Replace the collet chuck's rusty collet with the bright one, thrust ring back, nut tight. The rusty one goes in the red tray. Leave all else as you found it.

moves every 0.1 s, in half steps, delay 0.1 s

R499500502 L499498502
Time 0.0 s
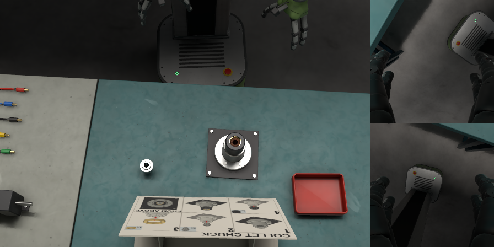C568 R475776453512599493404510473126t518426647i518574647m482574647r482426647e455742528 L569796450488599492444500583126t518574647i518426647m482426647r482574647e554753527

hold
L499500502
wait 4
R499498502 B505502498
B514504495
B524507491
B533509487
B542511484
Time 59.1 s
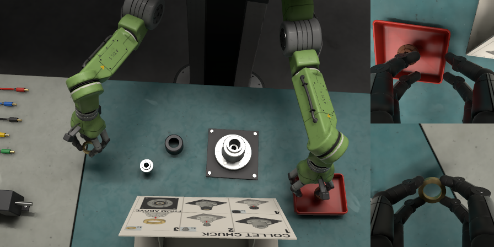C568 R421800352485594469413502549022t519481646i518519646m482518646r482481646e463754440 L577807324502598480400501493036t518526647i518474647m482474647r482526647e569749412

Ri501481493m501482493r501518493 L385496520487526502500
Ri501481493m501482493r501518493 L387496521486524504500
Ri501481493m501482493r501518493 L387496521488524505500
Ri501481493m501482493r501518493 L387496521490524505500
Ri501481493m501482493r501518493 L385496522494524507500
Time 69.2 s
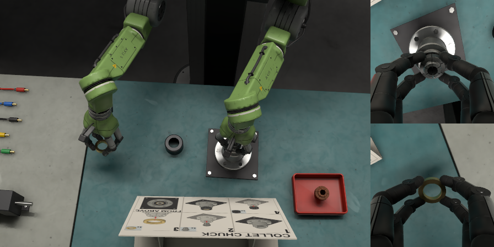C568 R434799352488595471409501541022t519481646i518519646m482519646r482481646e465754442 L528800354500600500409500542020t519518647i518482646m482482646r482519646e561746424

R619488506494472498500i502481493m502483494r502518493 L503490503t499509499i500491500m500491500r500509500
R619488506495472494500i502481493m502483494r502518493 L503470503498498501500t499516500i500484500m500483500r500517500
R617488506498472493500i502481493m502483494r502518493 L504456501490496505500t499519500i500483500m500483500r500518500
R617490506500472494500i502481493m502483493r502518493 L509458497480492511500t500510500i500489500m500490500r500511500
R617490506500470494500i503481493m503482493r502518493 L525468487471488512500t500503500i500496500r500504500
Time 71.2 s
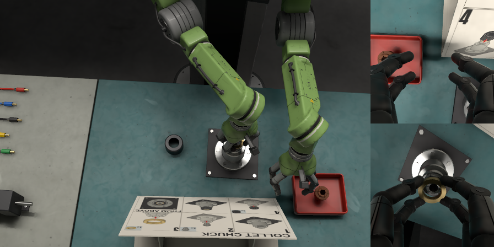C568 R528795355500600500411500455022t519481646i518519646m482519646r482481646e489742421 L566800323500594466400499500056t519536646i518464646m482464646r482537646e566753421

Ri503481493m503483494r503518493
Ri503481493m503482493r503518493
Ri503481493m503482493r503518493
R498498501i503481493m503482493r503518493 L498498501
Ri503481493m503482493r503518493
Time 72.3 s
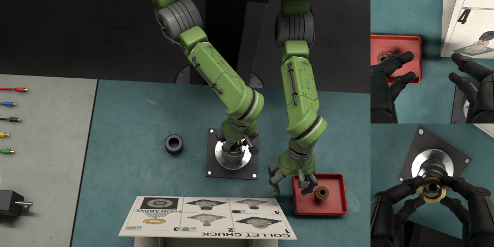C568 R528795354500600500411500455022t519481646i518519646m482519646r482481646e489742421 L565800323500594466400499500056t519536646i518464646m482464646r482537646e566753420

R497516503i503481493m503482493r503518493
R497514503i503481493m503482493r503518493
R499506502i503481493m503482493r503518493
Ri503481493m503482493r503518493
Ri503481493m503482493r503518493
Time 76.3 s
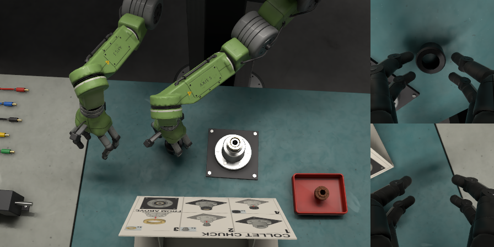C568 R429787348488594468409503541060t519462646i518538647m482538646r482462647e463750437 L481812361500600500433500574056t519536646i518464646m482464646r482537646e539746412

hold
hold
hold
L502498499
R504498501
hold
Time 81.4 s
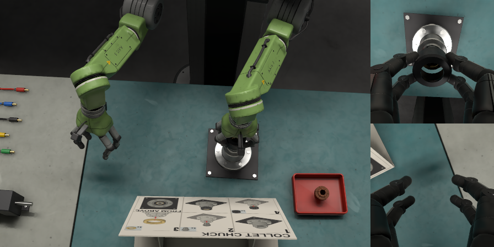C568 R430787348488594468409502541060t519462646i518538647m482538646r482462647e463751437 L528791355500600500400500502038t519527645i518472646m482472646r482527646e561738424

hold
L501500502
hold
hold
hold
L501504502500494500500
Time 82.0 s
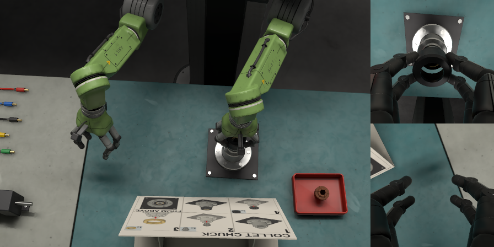C568 R430787348488594468409502541060t519462646i518538647m482538646r482462647e463750437 L528791355500600500400500502038t519527645i518472646m482472646r482527646e561738424

Re501498498 L502510501500488500500e499516496
Re500496500 L500516500500482500500e499522496
L500518500500480500500e499510498
L501520502500480500500
L501520502500482500500
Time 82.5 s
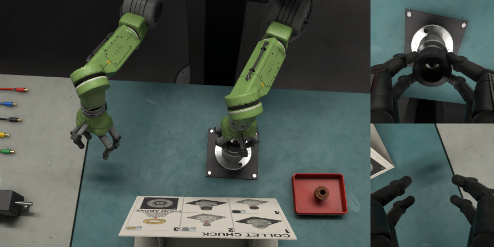C568 R430786348488594468409502541060t519462646i518538647m482538646r482462647e463750437 L528796355500600500401500487038t519527645i518473646m482472646r482527646e561740424

L501518502498484499500
L499512502498488499500
L501506502500492500500
L501500502500504500500
L501502502500544500500
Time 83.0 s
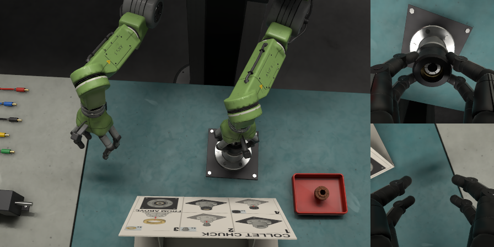C568 R430786348488594468409503541060t519462646i518538647m482538646r482462647e463750437 L528799355500600500402500480038t519527645i518472646m482473646r482527646e561741424

L501502502500586500500
L501502502500610500500
L501502502500614500500
L501502502500614500500t499472489i501541480m501540481r501459480
L501502502500614500500
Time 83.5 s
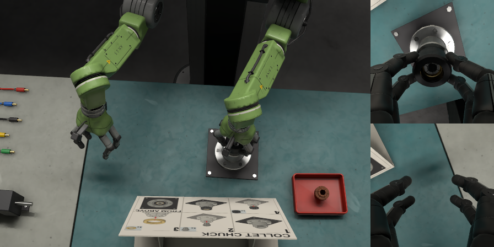C568 R430787348488594468409503541060t519462646i518538647m482538646r482462647e463750437 L528799355500600500416500555038t519527645i518472646m482472646r482527646e561744424

L501502502500616500500
L501502502500614500500i501541480m501540481r501459480
L501502502500614500500i501541480m501540481r501459480
L501502502500614500500i501541480m501540481r501459480
L501502502500614500500i501541480m501540481r501459480
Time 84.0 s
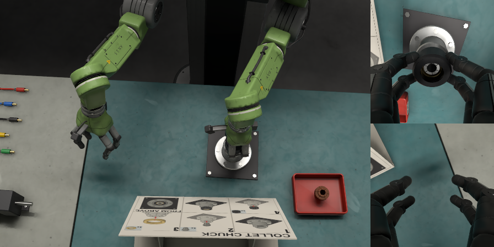C568 R430786348488594468409502541060t519462646i518538647m482538646r482462647e463750437 L528799355500600500502500600038t519527645i518472646m482472646r482527646e561748424

L501502502500614500500i501541480m501540481r501459480
L501502502500614500500i501541480m501540481r501459480
L501502502500614500500i501541480m501540481r501459480
L501502502500614500500i501541480m501540481r501459480
L501502502500614500500i502541480m502540481r502459480
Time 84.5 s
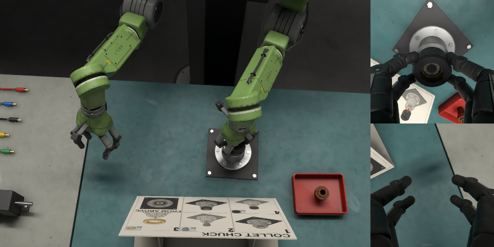C568 R430786348488594468409503541060t519462646i518538647m482538646r482462647e463750437 L528799355500600500590500543038t519527645i518472646m482472646r482527646e560752423

L501502504500614500500i502541480m502540481r502459480
L501502504500614500500i502541480m502540481r502459480
L501502502500614500500i502541480m502540481r502459480
L501502504500614500500i502541480m502540481r502459480
L501502504500614500500i502541480m502540481r502459480
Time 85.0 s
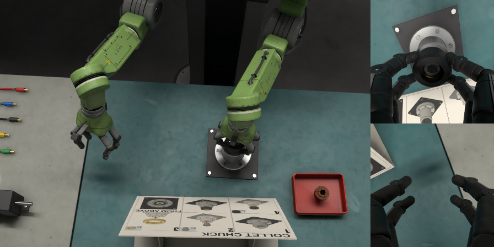C568 R430787348488594468409502541060t519462646i518538647m482538646r482462647e463750437 L528799355500600500589500455038t519527645i518472646m482472646r482527646e560755422

L501502502500614500500i502541480m502540481r502459480
L501502502500614500500i502541480m502540481r502459480
L501502504500614500500i502541480m502540481r502459480e498508499
Re499506496 L501502504500614500500i502541480m502540481r502459480e500500500
L501502502500612500500i502541480m502540481r502459480
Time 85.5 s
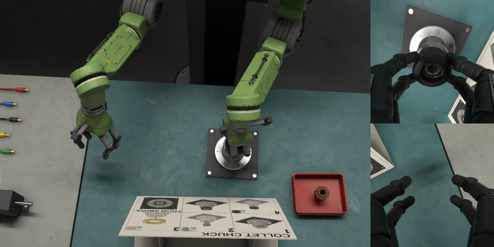C568 R430786348488594468409503541060t519462646i518538647m482538646r482462647e463750437 L528799355500600500509500400038t519527645i518473646m482473646r482527646e559758421

L501502504500612500500i502541480m502540481r502459480e500504500
L501502504500614500500i502541480m502540481r502459480
L501502502500614500500i502541480m502540481r502459480
L501502502500614500500i502541480m502540481r502459480
L501502504500614500500i502541480m502540481r502459480
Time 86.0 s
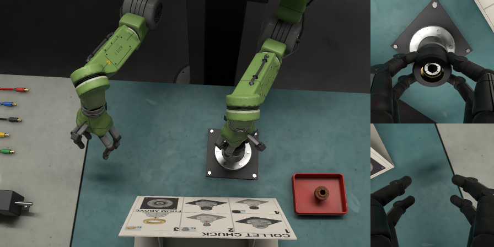C568 R430787348488594468409502541060t519462646i518538647m482538646r482462647e463750437 L528799355500600500421500439038t519527645i518473646m482473646r482527646e559760421

L501502502500606500500i502541480m502540481r502459480
L501502502500568500500i502541480m502540481r502459480
L501500502500526500500i502541480m502540481r502459480
Li502541480m502540481r502459480
Li502541480m502540481r502459480
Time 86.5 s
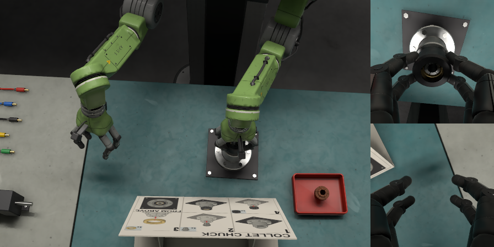C568 R430787348488594468409503541060t519462646i518538647m482538646r482462647e463750437 L528799355500600500400500496038t519527645i518472646m482472646r482527646e559762420

L501502502500500500500t499479493i502532487m502531488r502468487
L501500504t500493498i501512497m501511497r501488497
Lt500501500i500500501m500500501r500500501
L501498504t500501500i500499500m500499500r500501500
Lt500501500i500499500m500499500r500501500
L501500504500498500500t500502500i500499500m500498500r500501500
L501498502500492500500t500503500i500498500m500497500r500503500
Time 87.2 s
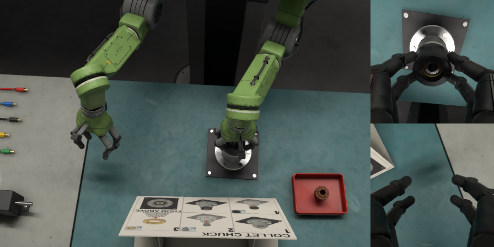C568 R430787348488594468409502541060t519462646i518538647m482538646r482462647e463750437 L528799355500600500400500495044t520530646i518469647m482470646r482530646e559762421

L501498502500454500500
L501498502500414500500i500498500
L501498502500392500500r500501500
L501500502500388500500t500499500i500500499
L500498500500388500500
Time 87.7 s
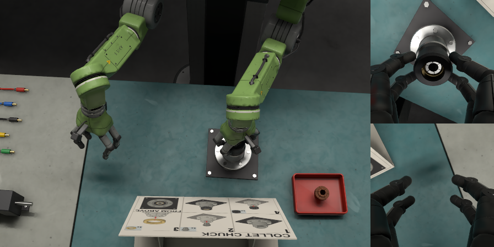C568 R430786348488594468409503541060t519462646i518538647m482538646r482462647e463750437 L528799355500600500421500439049t520533646i518467647m482467646r482532646e559760421

L500498500500388500500
L501498502498386499500
L501500502498386499500
L501500502500388500500i500499501
L501498502500388500500t499500500
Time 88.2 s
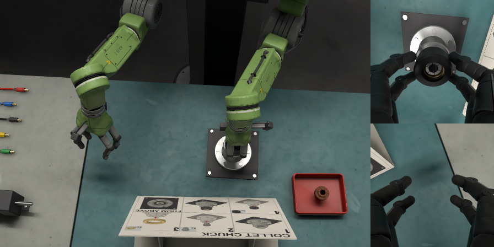C568 R430787348488594468409502541060t519462646i518538647m482538646r482462647e463750437 L528799355500600500509500400048t520532646i518468646m482467646r482533646e560755423

L501498502500386500500
L501498502500386500500
L501500502500386500500
L501500502500388500500
L499498502500388500500
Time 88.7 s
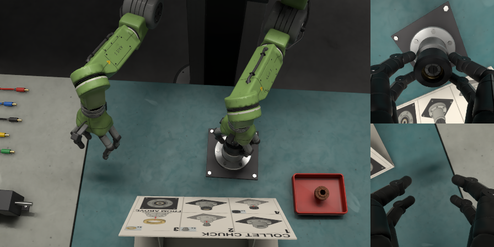C568 R430787348488594468409502541060t519462646i518538647m482538646r482462647e463750437 L528799355500600500589500455049t519532646i518467647m482467646r482533646e560749424

L499498502498388499500t500501500
L502498501498386499500e501490502
L501500502499386502500m500499500r500501500
L501500502499386502500t500501500i500499500
L501500502500388500500e500490500
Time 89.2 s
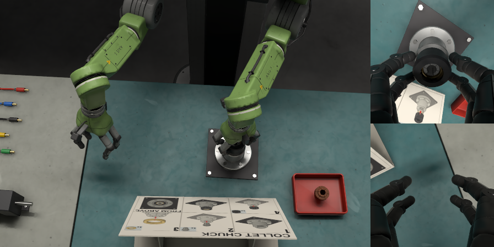C568 R430787348488594468409503541060t519462646i518538647m482538646r482462647e463750437 L528799355500600500586500551050t519533646i518467647m482467646r482533646e561745424

L502498501500388500500e499502498
L501498502500388500500e499504498
Re501498498 L501498502500386500500e501506498
L499500502500388500500
L500500500500388500500
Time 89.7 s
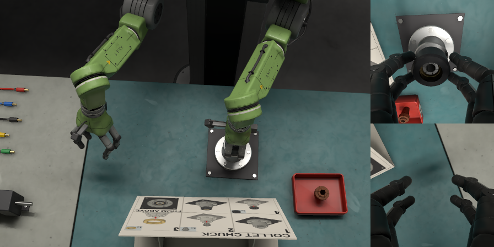C568 R430787348488594468409502541060t519462646i518538647m482538646r482462647e463750437 L528799355500600500503500600051t519533646i518466647m482466646r482534646e561744424

L501498502500386500500
L501498502498386499500
L501498502498386499500
L501498502500388500500
L501500502499388502500
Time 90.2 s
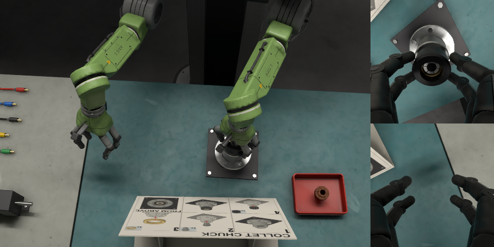C568 R430786348488594468409503541060t519462646i518538647m482538646r482462647e463750437 L528799355500600500412500547051t519533646i518466647m482466646r482534646e561739425

L501500502500386500500
L502500501500394500500
L500498500500432500500
L501498502498472499500
hold
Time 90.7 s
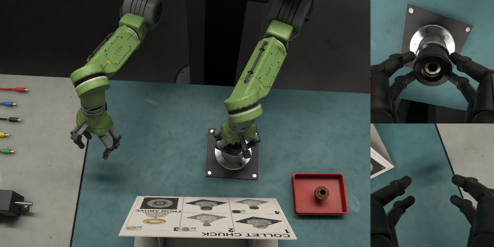C568 R430787348488594468409502541060t519462646i518538647m482538646r482462647e463750437 L528799355500600500402500479051t519533646i518466647m482466646r482534646e561738425

hold
L499500502t500498500i500503500m500502500r500498500
Lt500496500i500505500m500504500r500495500
L500498500502502501500m500504500
L500498500t500496500i500505500m500504500r500495500
Lt500501500i500500499m500504500r500495500
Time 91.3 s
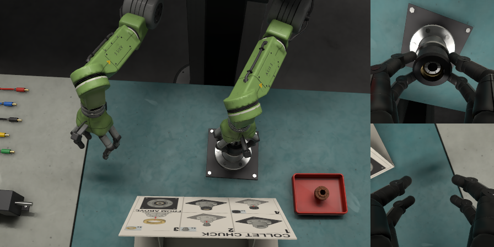C568 R430786348488594468409502541060t519462646i518538647m482538646r482462647e463750437 L528799355500600500402500478047t519531646i518468647m482469646r482530646e561738425

Lt500500501i500502499m500501500r500499500
Lt500489497i500519495m500517496r500483495
L501500502500508500500t500476493i500535488m500533488r500467487
L501500502500544500500t500469488i500544480m500542480r500457479
L499498502500586500500
L499498502499608502500r500459480
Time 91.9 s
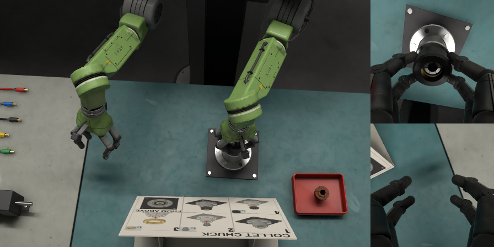C568 R430787348488594468409502541060t519462646i518538647m482538646r482462647e463750437 L528799355500600501400500499041t520528646i518471646m482473646r482527646e561740424

L499498502499614502500t499472488
L499498502499614502500
L499498502500614500500
L498498501500614500500
L498498501499612502500
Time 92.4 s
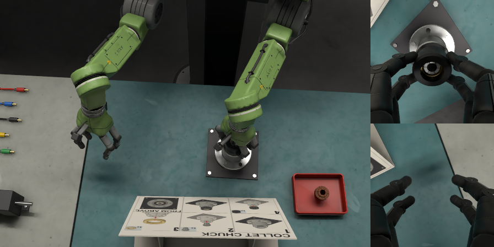C568 R430786348488594468409502541060t519462646i518538647m482538646r482462647e463750437 L528799355500600500437500578040t520527646i518471646m482473646r482526646e561743424

L498498501499612502500
L497498503500614500500
L497498503500614500500
L497498503502614501500
L497498503502612501500
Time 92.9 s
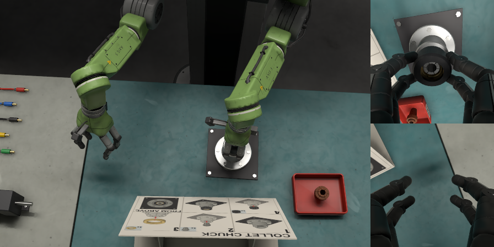C568 R430786348488594468409502541060t519462646i518538647m482538646r482462647e463750437 L528799354500600500533500595040t520527646i518471646m482473646r482526646e561747424

L496498505500612500500
L498498506500614500500
L498498506502614501500
L498498506502614501500
L498498506500614500500
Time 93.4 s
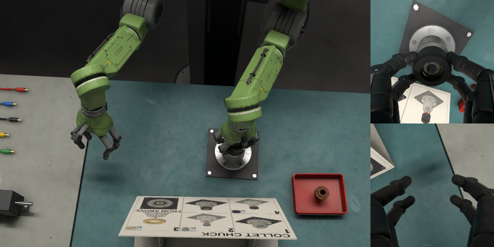C568 R430787347488594468409502541060t519462646i518538647m482538646r482462647e463750437 L528799354500600500599500513040t520527646i518471646m482473646r482526646e560752423

L498498506500614500500
L500498506500614500500
L500498506500614500500
L500498506500614500500
L500498506500614500500
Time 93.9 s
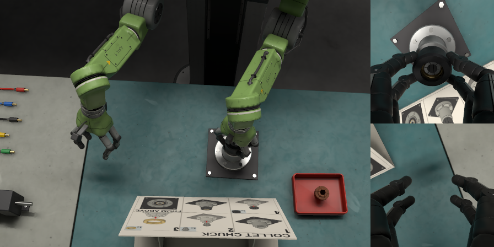C568 R430787348488594468409502541060t519462646i518538647m482538646r482462647e463750437 L528799354499600500571500430040t520528646i518471646m482473646r482526646e560755423

L503498505500614500500
L503498505500612500500
L503498505500612500500
L503498505500614500500t498472489i501542480m501540481r501460481e499502498
L503498503498614499500
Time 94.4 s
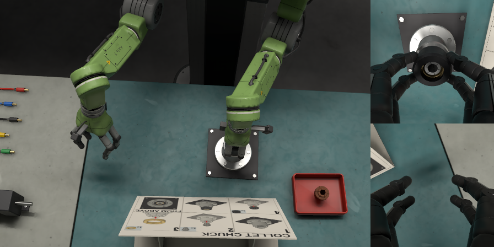C568 R430787348488594468409503541060t519462646i518538647m482538646r482462647e463750437 L528799355499600500479500402040t520528646i518471646m482473646r482526646e559759421

L501498502498614499500i501542480m501540481r501460481
L501498502500614500500i501543480m501540481r501460481
L501498502500612500500i501542480m501540481r501460481
L501498502500606500500i501543480m501540481r501460481
L501498502500568500500i501543480m501540481r501460481
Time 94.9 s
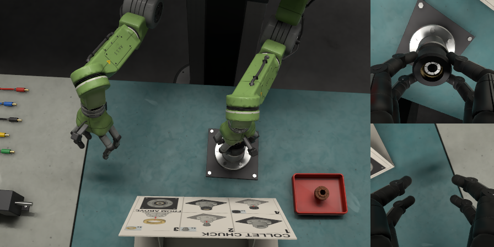C568 R430787348488594468409502541060t519462646i518538647m482538646r482462647e463750437 L528799355500600500403500475041t519528646i518471646m482473646r482526646e559762421

L501498502500528500500i501543480m501540481r501460481
Li501543480m501540481r501460481
Li501543480m501540481r501460481
Li501543480m501540481r501460481
Li501543480m501540481r501460481
L499496502i501543480m501540481r501460481
Li501543480m501540481r501460481
Li501543480m501540481r501460481
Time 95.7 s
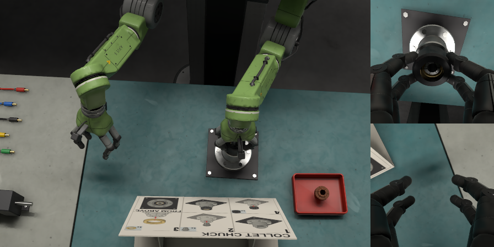C568 R430787348488594468409502541060t519462646i518538647m482538646r482462647e463750437 L528799355500600500400500496041t519528646i518471646m482473646r482526646e559762420

Li501543480m501540481r501460481
Li501543480m502540481r502460481
Li502543480m502540481r502460481
Lt499485496i501524493m501522493r501478493
Lt500501500i500501500m500501500r500499500
Li500499500m500499500r500501500
Lt500501500i500499500m500499500r500501500
Lt500501500i500499500m500499500r500501500
Lt500502500i500499500m500499500r500502500
L501498502500474500500t500503500i500498500m500498500r500503500
L501498502500432500500
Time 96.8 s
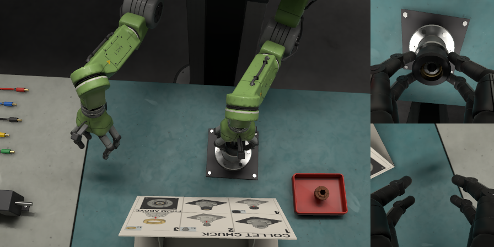C568 R430787348488594468409502541060t519462646i518538647m482538646r482462647e463750437 L528799355500600500400500496047t519531646i518467647m482469646r482529646e559762420

L501500502500400500500t500501500
L502500501500388500500i500500499m500499500r500502500
L501500502500386500500i500501500m500499500r500502500
L501498502500388500500t499501500i500501500m500498500r500502500
L501498502498388499500i500500501e501490502
